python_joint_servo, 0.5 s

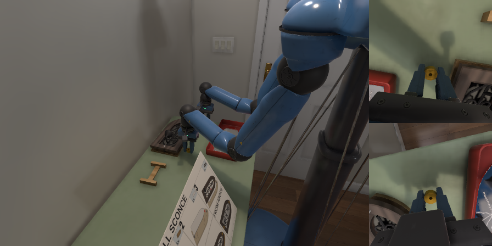R joints 13 11 92 0 -104 75, 494 -313 46, 0 0 -100, -100 -3 0, 25. L joints -30 19 82 0 -101 -59, 489 -17 48, 1 1 -100, 100 2 1, 25. Torso joints 735. Base. Camera 137 811 766, 35 -78 -53, -92 -38 -4
right.servo_j([0.229, 0.199, 1.610, -0.004, -1.809, 1.312])
right.gripper.move(0.025)
left.servo_j([-0.520, 0.325, 1.439, -0.008, -1.761, -1.029])
left.gripper.move(0.025)
torso.move(0.735)
base.move(0.000, 0.000, 0.000)

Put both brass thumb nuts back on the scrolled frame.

right.servo_j([0.226, 0.208, 1.639, -0.004, -1.848, 1.314])
right.gripper.move(0.009)
left.servo_j([-0.516, 0.330, 1.492, -0.008, -1.821, -1.033])
left.gripper.move(0.009)
